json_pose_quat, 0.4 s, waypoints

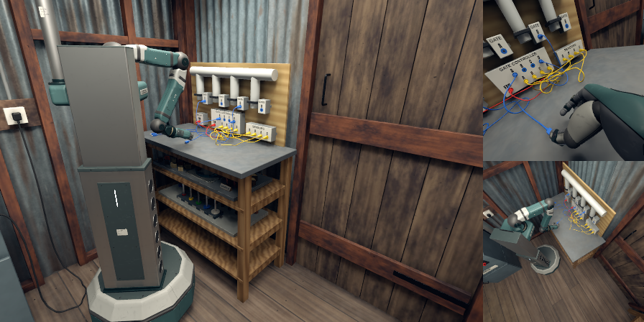R 357 -240 899, 86 -2 -51, -11 -98 -15, 19, tips 15 23 124, 15 71 125, 6 43 74. Base. Camera -1179 -460 1325, 93 -7 -35, -7 -100 1
{"arm": {"position": [0.357, -0.240, 0.899], "rotation": [0.037, -0.864, 0.085, -0.496], "gripper": 0.019, "thumb": [0.015, 0.023, 0.124], "index": [0.015, 0.071, 0.125], "middle": [0.006, 0.043, 0.074]}, "base": [0.000, 0.000, 0.000]}

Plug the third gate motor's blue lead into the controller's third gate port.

{"arm": {"position": [0.391, -0.236, 0.863], "rotation": [0.050, -0.866, 0.055, -0.495], "gripper": 0.020, "index": [0.015, 0.070, 0.125]}}
